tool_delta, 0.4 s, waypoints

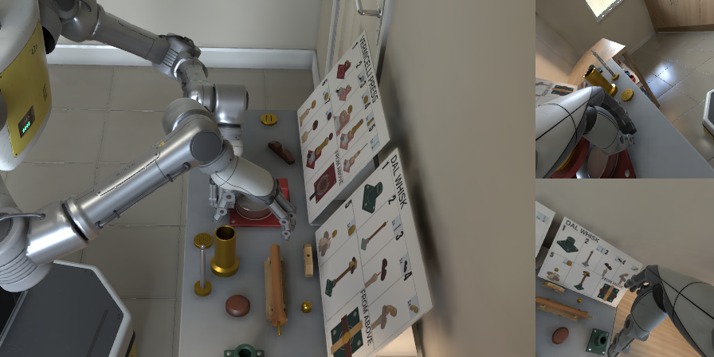R 25 1054 1034, 0 100 0, 99 0 -17, 104, tips 9 -10 133, 25 112 135, 7 113 135, -11 113 131. L -47 1365 1403, 0 100 0, 2 0 100, 17, tips 16 -34 134, 24 -68 135, 6 -67 135, -12 -66 131. Camera 1397, 3 68 73, 100 -5 0

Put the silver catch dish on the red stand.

R500500500500500500500 L500500490500500502503t500502499i500498500m500498500r500498500
